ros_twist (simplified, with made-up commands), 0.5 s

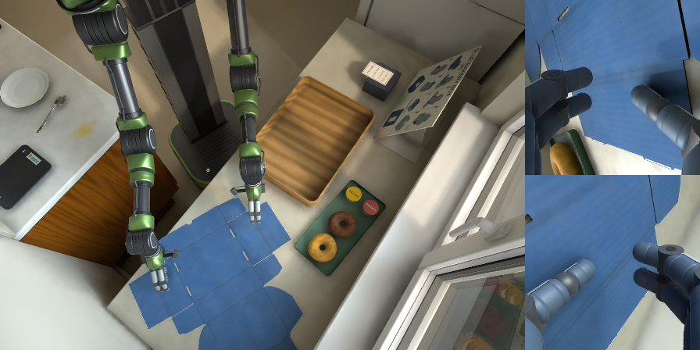R 698 -525 833, 67 -27 -69, 64 -26 72, 30, tips 0 -23 145, 12 24 147, -12 24 147. L 683 -124 833, 63 -39 -67, -57 36 -74, 30, tips 0 23 145, 12 -24 146, -12 -24 146. Base. Camera 999 -258 2120, -32 18 -93, 56 83 -3

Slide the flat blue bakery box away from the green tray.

right_twist: {linear: {x: -0.052, y: -0.014, z: -0.001}, angular: {x: 0.01, y: 0.00, z: 0.33}}
right_gripper: {position: 0.036}
right_thumb: {thumb_x: 0.000, thumb_y: -0.005, thumb_z: 0.000}
right_index: {index_x: 0.000, index_y: 0.000, index_z: 0.000}
right_middle: {middle_x: 0.000, middle_y: 0.000, middle_z: 0.000}
left_twist: {linear: {x: -0.142, y: -0.025, z: 0.001}, angular: {x: 0.00, y: 0.00, z: 0.05}}
left_gripper: {position: 0.037}
left_thumb: {thumb_x: 0.000, thumb_y: 0.002, thumb_z: 0.000}
left_index: {index_x: 0.000, index_y: 0.000, index_z: 0.000}
left_middle: {middle_x: 0.000, middle_y: 0.000, middle_z: 0.000}
cmd_vel: {linear: {x: 0.000, y: 0.000}, angular: {z: 0.000}}
